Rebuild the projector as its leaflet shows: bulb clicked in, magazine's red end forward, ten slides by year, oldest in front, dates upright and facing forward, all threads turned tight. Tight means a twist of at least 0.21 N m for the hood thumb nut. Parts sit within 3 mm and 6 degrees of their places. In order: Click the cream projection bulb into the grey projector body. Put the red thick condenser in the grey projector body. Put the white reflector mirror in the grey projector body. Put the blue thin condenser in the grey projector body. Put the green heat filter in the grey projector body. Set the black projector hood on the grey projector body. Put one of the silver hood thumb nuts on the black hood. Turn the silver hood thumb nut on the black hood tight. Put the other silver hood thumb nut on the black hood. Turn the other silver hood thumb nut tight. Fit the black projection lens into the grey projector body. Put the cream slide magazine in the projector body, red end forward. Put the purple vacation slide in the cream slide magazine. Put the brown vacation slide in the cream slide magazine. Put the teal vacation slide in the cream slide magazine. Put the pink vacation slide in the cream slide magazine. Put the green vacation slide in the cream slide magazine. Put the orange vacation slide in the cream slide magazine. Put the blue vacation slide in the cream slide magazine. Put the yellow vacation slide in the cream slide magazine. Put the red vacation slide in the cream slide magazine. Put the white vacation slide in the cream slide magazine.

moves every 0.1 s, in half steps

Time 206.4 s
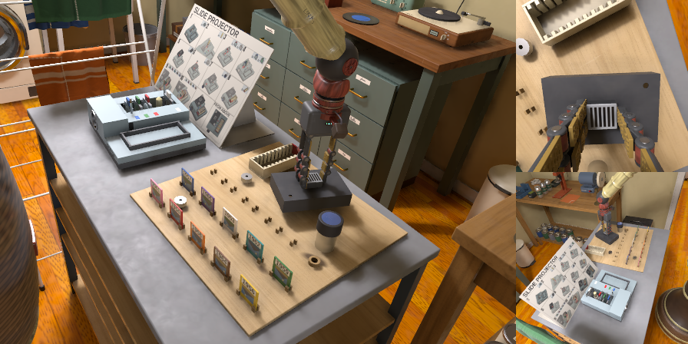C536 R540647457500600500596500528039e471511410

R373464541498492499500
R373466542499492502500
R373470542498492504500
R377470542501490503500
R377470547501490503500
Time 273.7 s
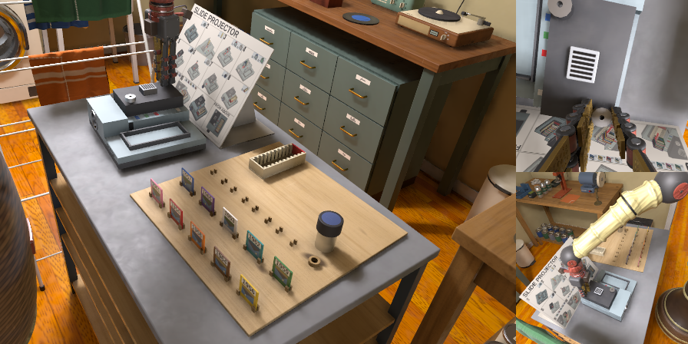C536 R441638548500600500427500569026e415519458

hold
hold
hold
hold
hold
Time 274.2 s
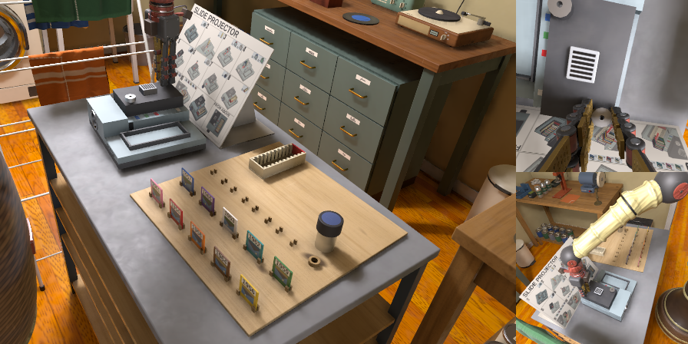C536 R441638548500600500427500569025e415519458

R499494497500546500500
R499494497500592500500
R499494497500614500500
R499494497502614501500
R500494496502616501500
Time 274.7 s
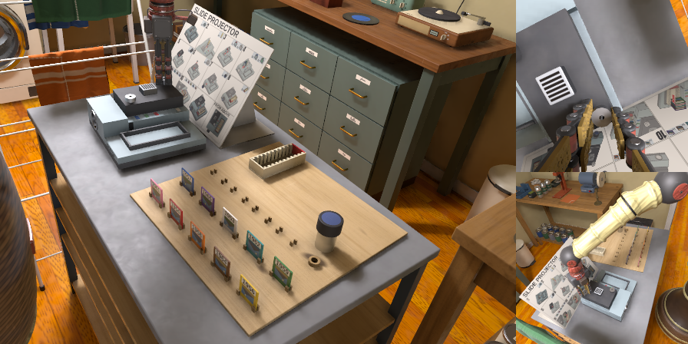C536 R441638548500600500491500600025e415519458

R498494495502616501500
R498494495502616501500
R498494495500616500500
R498494495500616500500
R498494495500616500500
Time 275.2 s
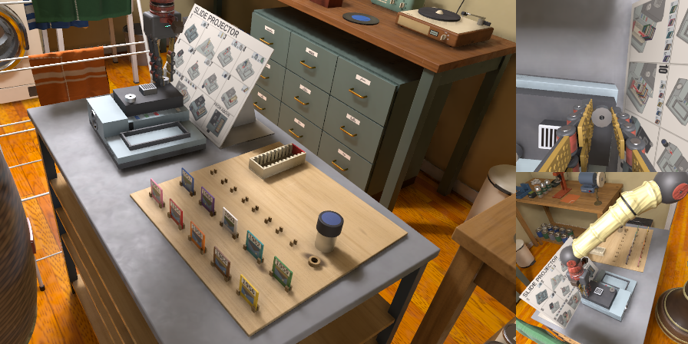C536 R441638549500600500581500559025e415519458

R498494495500616500500
R496494494500616500500
R496494494500616500500
R496494494500618500500
R496494494502618501500
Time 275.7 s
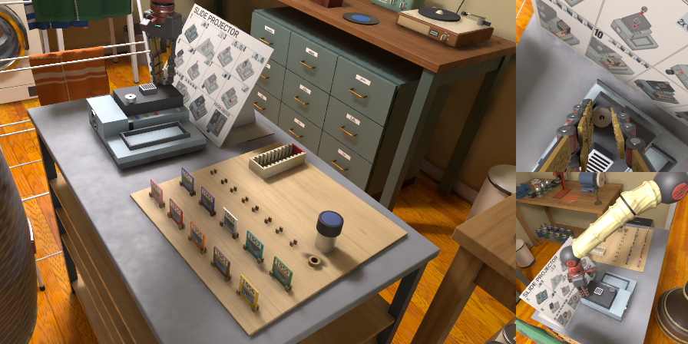C536 R441638549500600500595500470025e415519458

R496494494502616501500
R495494496500616500500
R495494496500616500500
R495496496502616501500
R495496496502616501500
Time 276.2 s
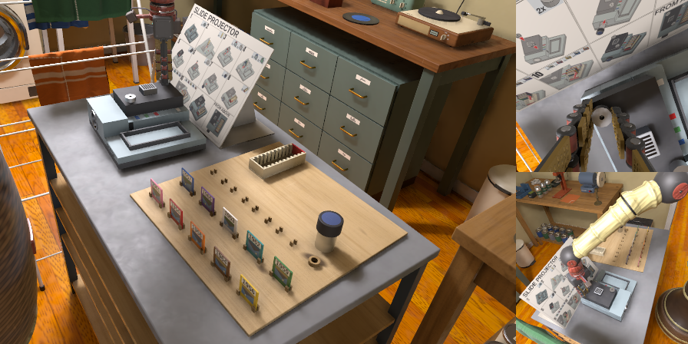C536 R441638548501600500511500401025e415519458

R495494496502616501500
R495494497502608501500
R495494497502570501500
R495494497502530501500
hold
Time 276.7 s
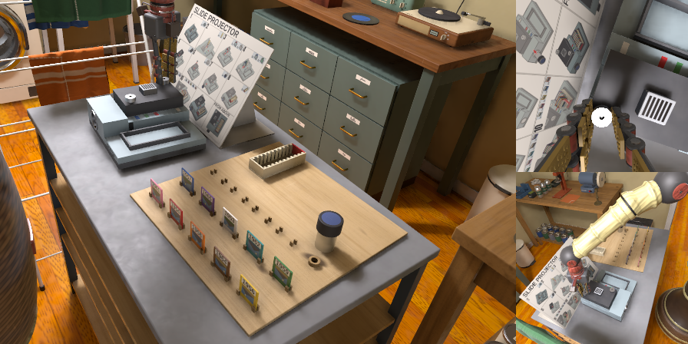C536 R441638548500600499443500418025e415519458

hold
R498496495500500500500
hold
hold
hold
R498496495
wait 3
R498496495500500500515
hold
hold
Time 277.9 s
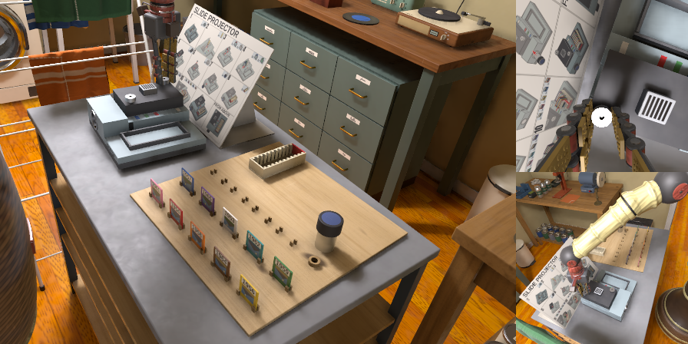C536 R441638548501600499443500418025e415519458

hold
hold
R500494496
hold
hold
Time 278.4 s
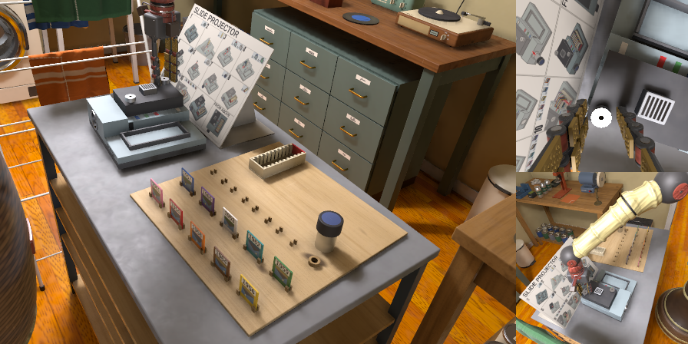C536 R441638548500600499443500418040e415519458

hold
R501482494502500501500
R503458488
R524452465500504504500
R553470428498508513500
R576494399496510518500
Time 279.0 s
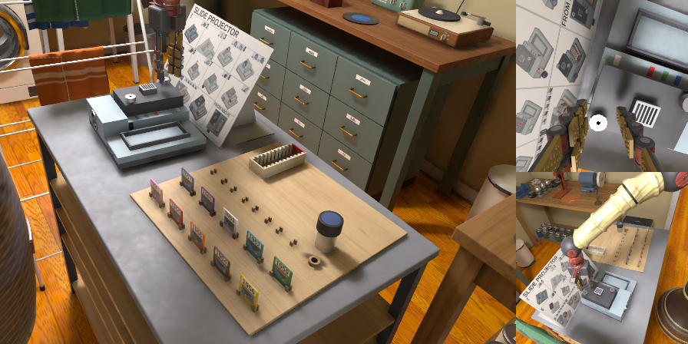C536 R446632541497600500440498420040e419510453

R586498393498510519526
R582498395500510518500
R579498396500510518500
R579498394502510519500
R580498395503510517500
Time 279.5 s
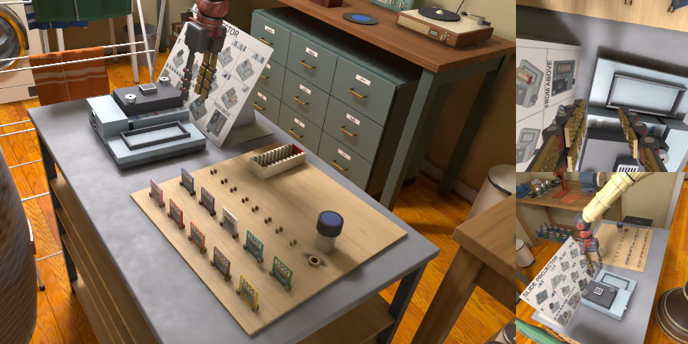C536 R468633515480598501435488425050e437502440

R581498393506510516500
R581496397507510517500
R582498395508510515500
R581498397511510514500
R579498396511510514500
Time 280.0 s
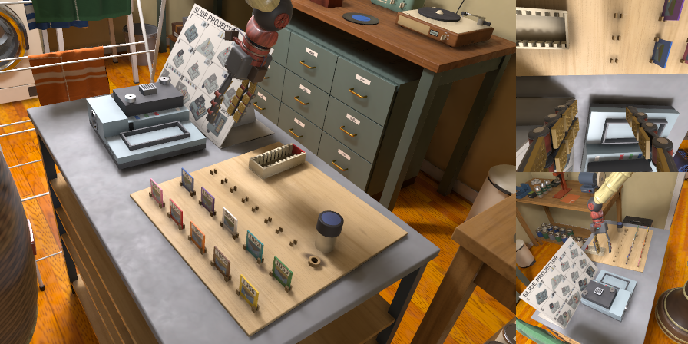C536 R490633489467594511430483430066e456500424

R579498396514512513500
R581500397514512511500
R581498397516512512500
R581498397517512511500
R581498397518512509500
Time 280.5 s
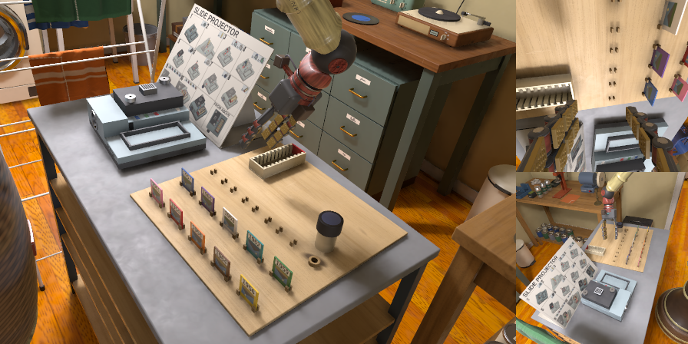C536 R512633463458587527425484436066e472503404

R581498397519512507500
R581498397520514505500
R583498398520514501500
R581498397520514501500
R579498403520514501500
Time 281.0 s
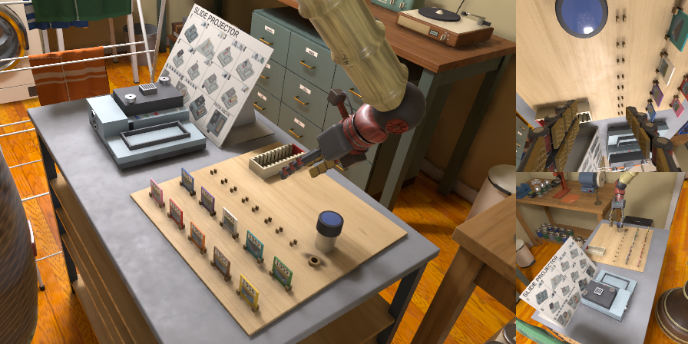C536 R534633437459578547419492443066e484511382

R572498411521514499500
R561502425517512497500
R548504439514512498500
R530510461510508498500
R514518480
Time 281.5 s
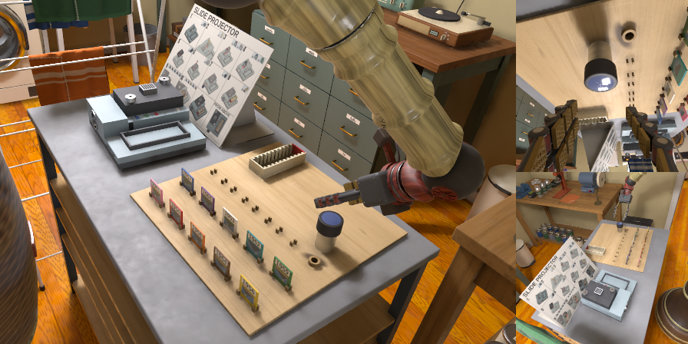C536 R550635419465570562413500451066e490522366

R502516496
hold
hold
hold
hold
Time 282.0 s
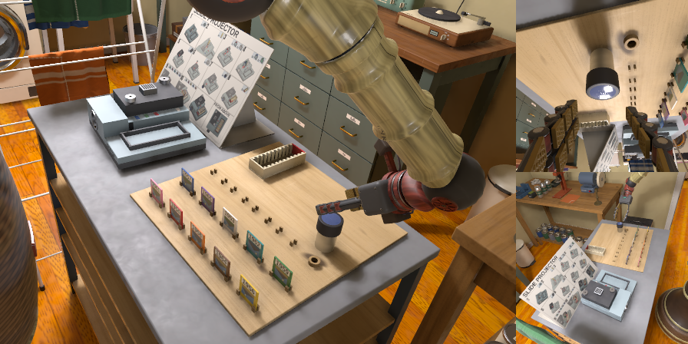C536 R550638418465570562413500451066e491524365

hold
hold
R497496505
hold
hold
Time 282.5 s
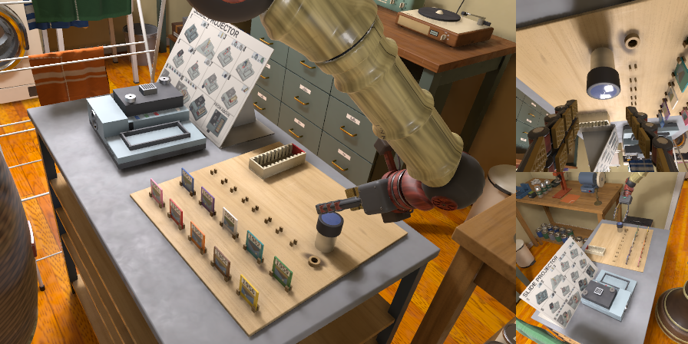C536 R550638419465570562413500451066e491524365

hold
R495512497
R493528496
R492538498
R496536500498502499500
R496532500
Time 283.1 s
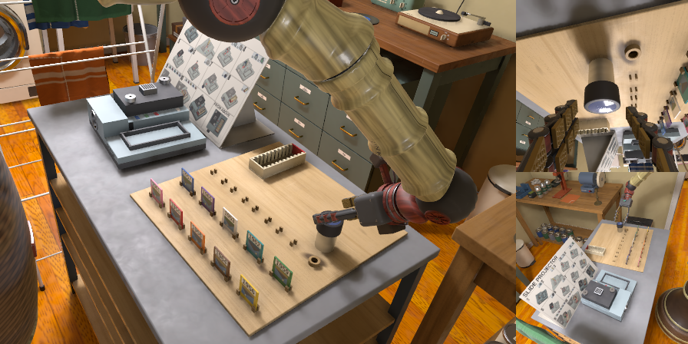C536 R550645418465570562413500451066e491530365

R494526499
R496512500
hold
hold
R497494501500500500474
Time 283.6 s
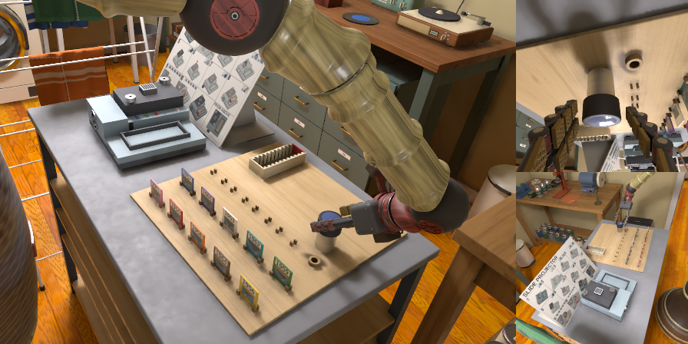C536 R550649418466571562413500451066e492533365

R497496501
hold
hold
hold
hold
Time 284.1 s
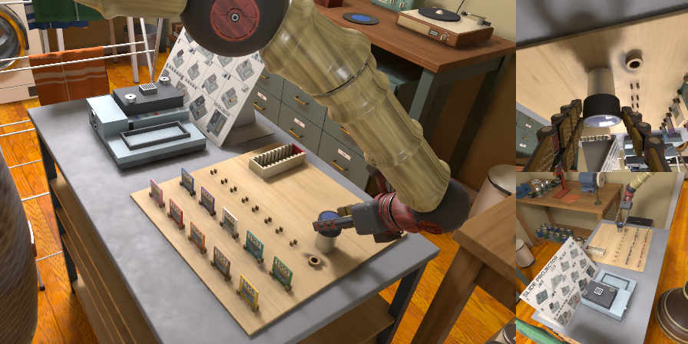C536 R550649418466571562413500451054e492533365

hold
hold
hold
hold
hold
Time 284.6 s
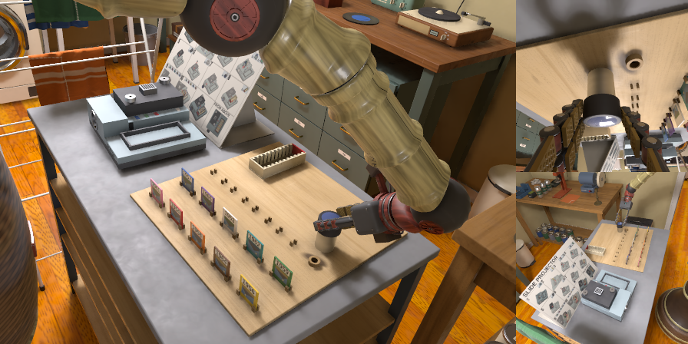C536 R550649418466571562413500451050e492533365

hold
R496468500
R492438503498498499500
R471414515490496497500
R438418527478494496500
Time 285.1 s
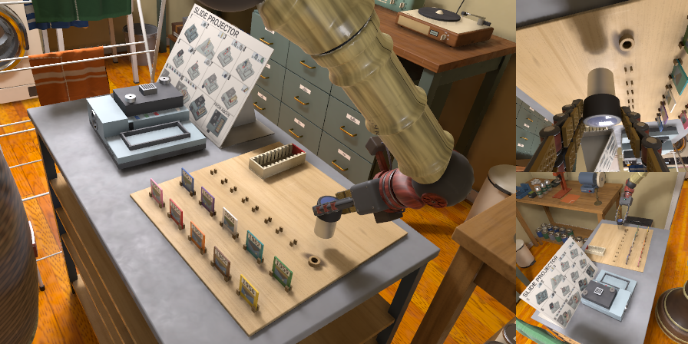C536 R548640419466572560413499451050e490522367

R406444543466490492500
R385474553459486489500
R376496558459484484500
R378498558460484481500
R377496556467484477500
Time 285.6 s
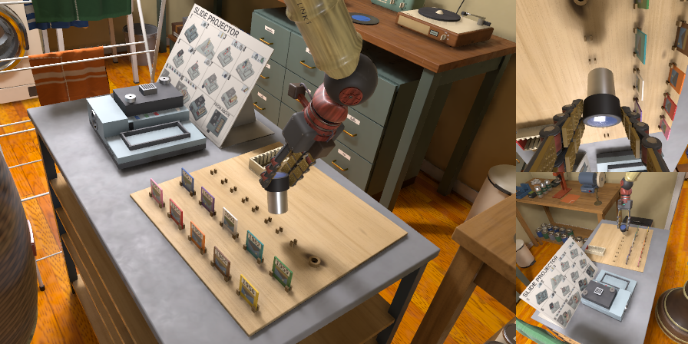C536 R517633433474593526418493443050e473492386

R375494555470484474500
R375494555476484473500
R377494556483482472500
R379496557490480471500
R380496555496480471500
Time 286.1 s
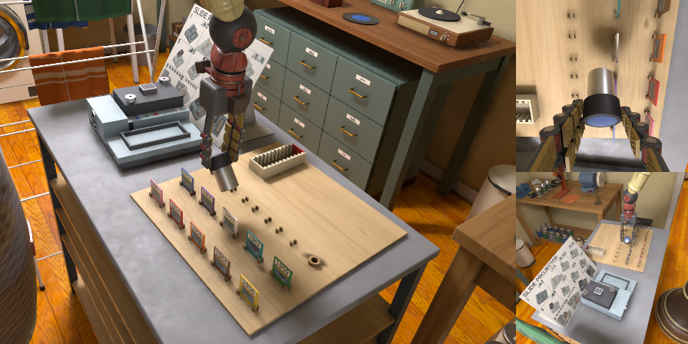C536 R485633448498600508428504431050e448476404

R380494555504478473500
R382494556511478477500
R390494551513478482500
R402496546516478486500
R409494545515476487500
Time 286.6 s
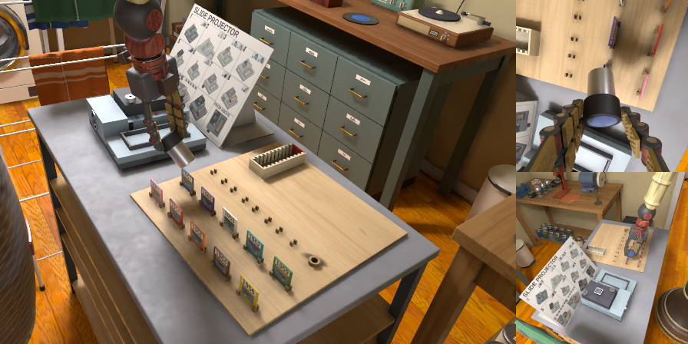C536 R459633460513597518443522421050e426469413

R414496540513476486500
R415494541512476484500
R407496544514474480500
R394494553516466477500
R382494556518460473500
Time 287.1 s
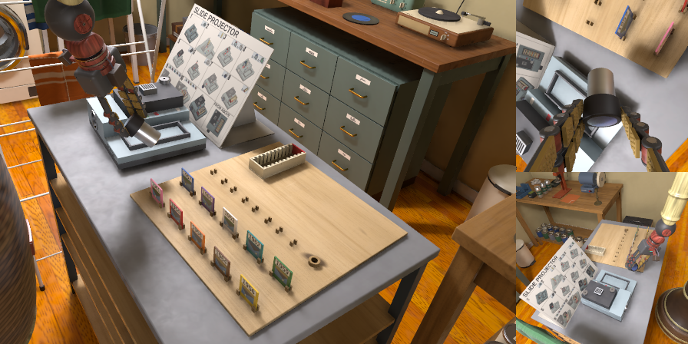C536 R435632472522591534469540414050e410468422

R379494557518458469500
R381494558519458465500
R381496558520460463500
R382496556522462464500
R384496555525466463500
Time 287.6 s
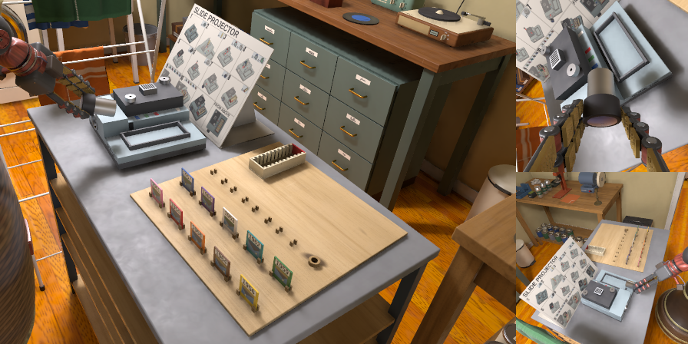C536 R404632487532575558515557419050e382477432

R399504548526470464500
R416514539527476468500
R439528528521482479500
R457542519512492490500
R474554512
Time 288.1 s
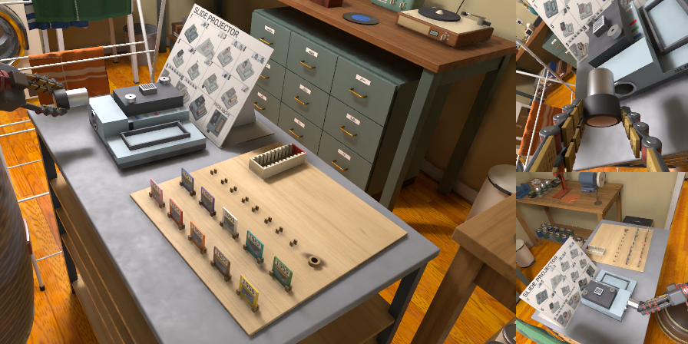C536 R383639497534554577542564436050e362496439

R487562505
R496562498
R500558496
R500546496
R500532496
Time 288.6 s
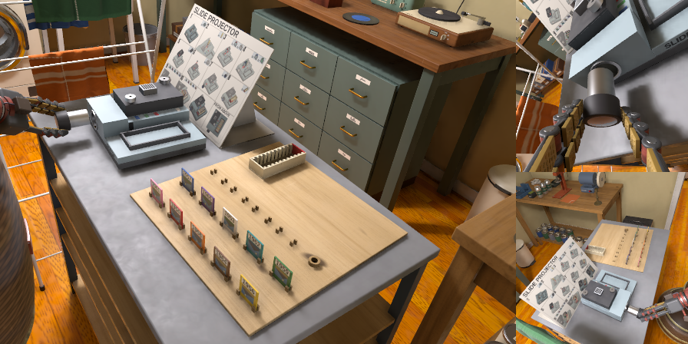C536 R382655498534554577542564436050e358512444

R500516496
hold
hold
hold
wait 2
R502496496
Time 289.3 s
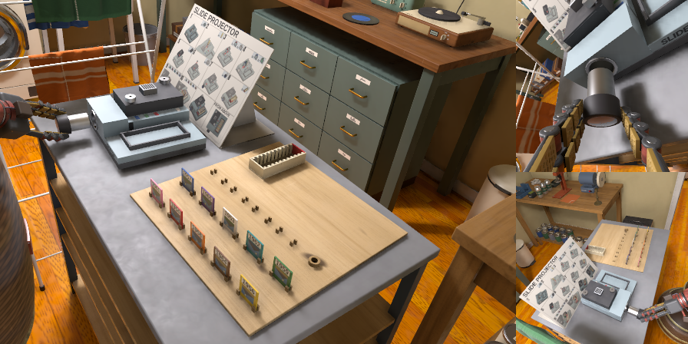C536 R382656498534554577542564436050e358514444

R503496495
hold
hold
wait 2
R502498501
R505498503501498498500
